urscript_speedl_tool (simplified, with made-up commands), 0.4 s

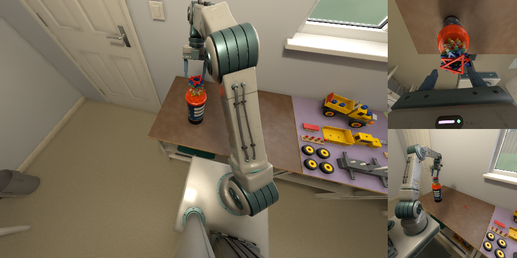R 5 423 530, -6 92 -39, 99 0 -14, 73. Base. Camera 1538, 0 87 48, 100 0 0

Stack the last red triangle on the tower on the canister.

speedl(in_tool([0.022, 0.168, -0.044, -0.04, 0.13, -0.10]), a=5)
rq_move(86)
set_base([0.000, 0.000, 0.000])
